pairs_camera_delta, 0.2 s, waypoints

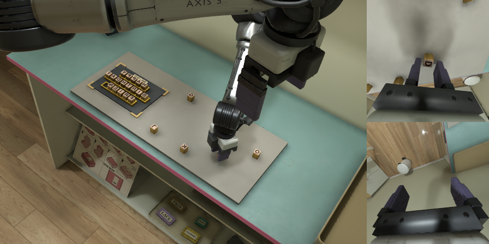R 128 -45 587, -6 67 74, 74 -46 48, 94. L 119 98 1319, -6 68 73, 40 69 -60, 31. Base. Camera 1082, 6 -67 -74

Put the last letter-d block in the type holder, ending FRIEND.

R: position x=+0 y=+0 z=+0 | L: position x=-1 y=+7 z=+8
